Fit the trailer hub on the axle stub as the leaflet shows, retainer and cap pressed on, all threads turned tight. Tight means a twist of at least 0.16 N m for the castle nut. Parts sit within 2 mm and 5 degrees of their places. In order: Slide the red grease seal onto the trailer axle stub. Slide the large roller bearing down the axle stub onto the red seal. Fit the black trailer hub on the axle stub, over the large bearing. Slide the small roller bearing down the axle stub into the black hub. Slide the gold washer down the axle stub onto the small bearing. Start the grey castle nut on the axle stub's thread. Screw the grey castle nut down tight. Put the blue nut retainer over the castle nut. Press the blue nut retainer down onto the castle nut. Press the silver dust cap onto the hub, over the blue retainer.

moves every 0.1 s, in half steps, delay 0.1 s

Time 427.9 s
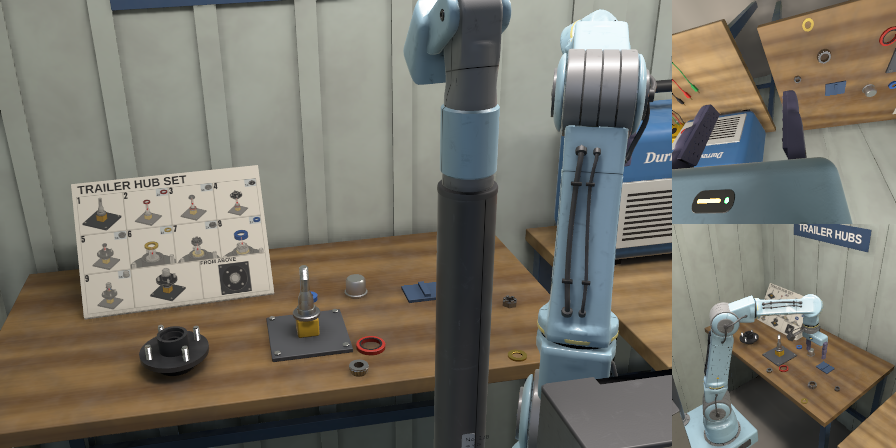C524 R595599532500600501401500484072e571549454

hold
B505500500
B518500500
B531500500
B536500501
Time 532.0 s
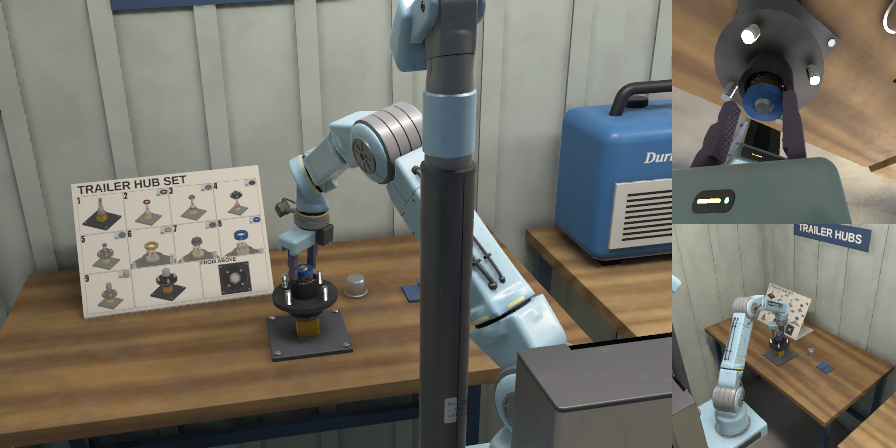C524 R478659571490599507558500581047e515575500

R500500500500500500460
R500500500500500500460
R500500500500500500463
hold
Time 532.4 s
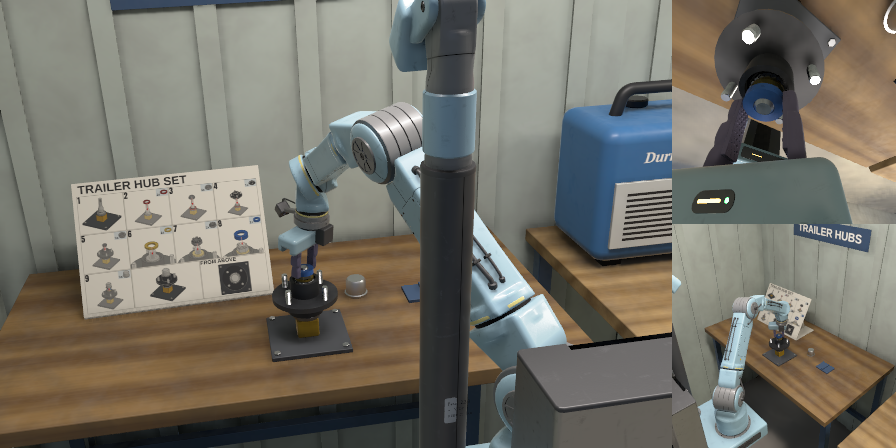C524 R478659571490599507558500581037e515575500

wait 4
R500498500
hold
hold
R500498500500500500522
hold
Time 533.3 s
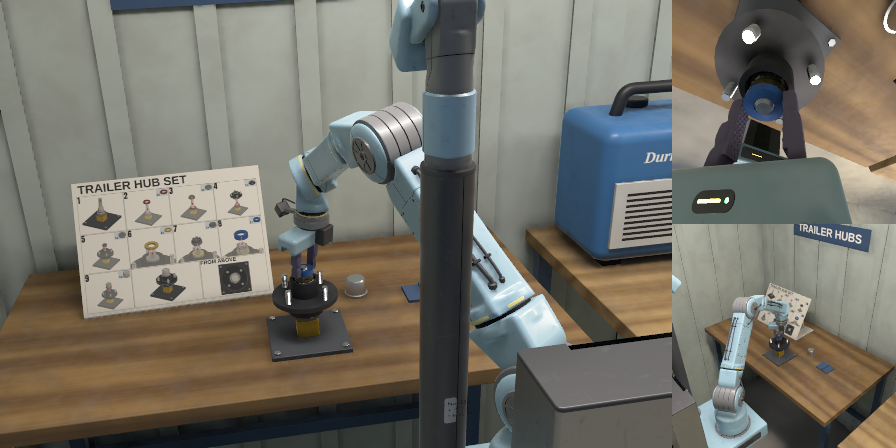C524 R478659571490599507558500581037e515575500

hold
hold
hold
hold
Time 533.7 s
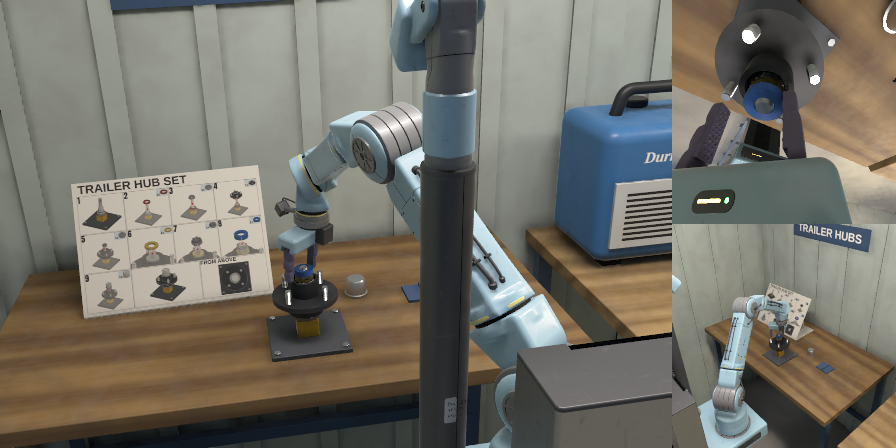C524 R478659571490599507558500581059e515575500

R500494500
R502482500
R510466510
R522450524500500498500
R536456547499500496500
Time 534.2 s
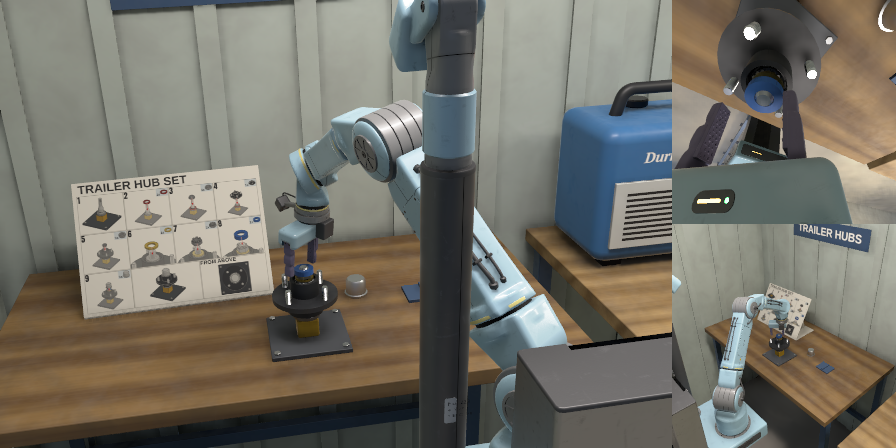C524 R479655571490599507558500581059e516574499

R545480574497500495500
R550508589495500495500
R552528591495500495500
R546546582495500495500
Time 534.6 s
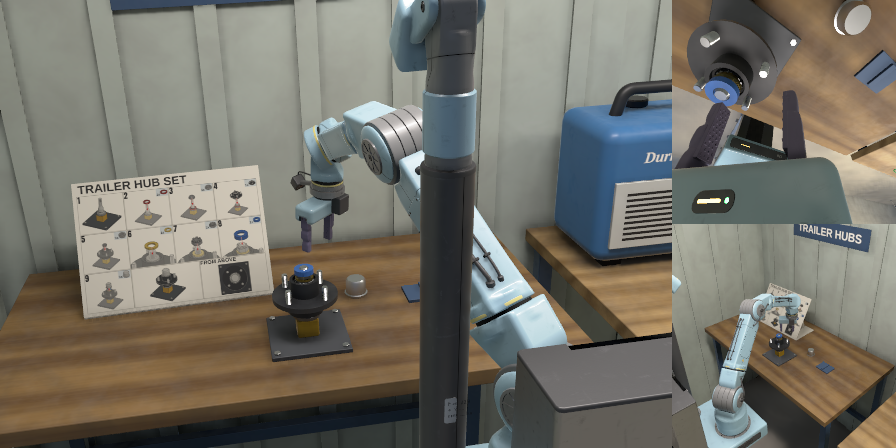C524 R488650586494600505558500581059e519580509

R541564573497500495500
R536578566499500496500
R534582559499500496500
R530580555499500496500
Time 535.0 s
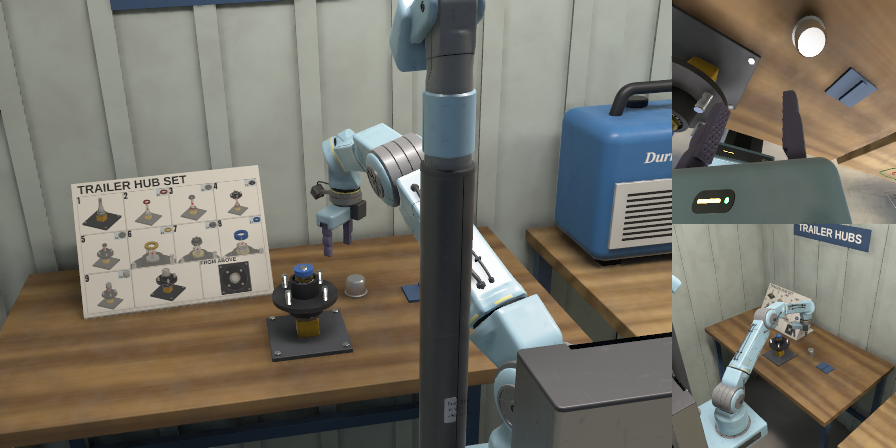C524 R497662602497600502558500581059e521596524

R527574550498500498500
R521558539498500498500
R515540527
R508520514
